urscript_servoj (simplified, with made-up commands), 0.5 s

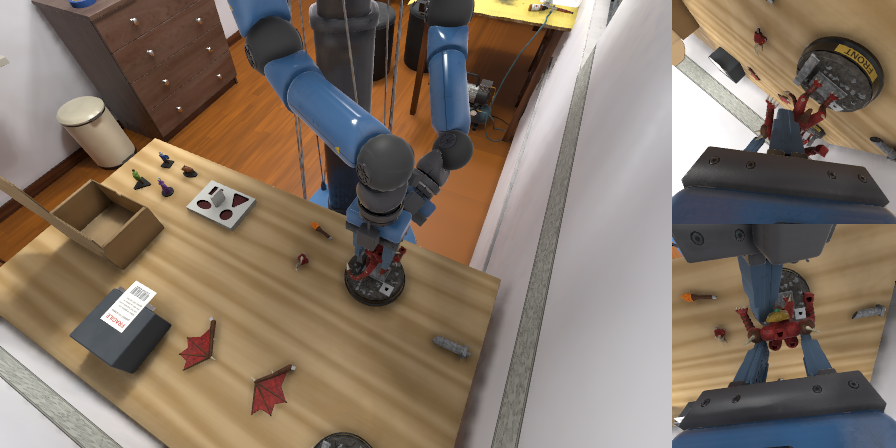R joints -32 20 73 -3 -91 64, 501 32 144, 6 -2 -100, 53 85 1, 46. L joints -5 -13 88 62 -45 -44, 449 42 120, 53 -68 -51, 45 73 -51, 0. Torso joints 830. Base. Camera 801 -22 687, -56 -2 -83, 2 100 -4
right: servoj([-0.5565, 0.3518, 1.2766, -0.0506, -1.5883, 1.1107])
right: rq_move(131)
left: servoj([-0.0915, -0.2278, 1.5371, 1.0743, -0.7925, -0.7756])
left: rq_move(255)
set_torso([0.830])
set_base([0.000, 0.000, 0.0000])

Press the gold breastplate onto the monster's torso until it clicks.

right: servoj([-0.5321, 0.3254, 1.4031, -0.0453, -1.6754, 1.0217])
right: rq_move(199)
left: servoj([-0.0299, -0.2960, 1.6687, 0.9957, -0.8657, -0.7086])
left: rq_move(254)
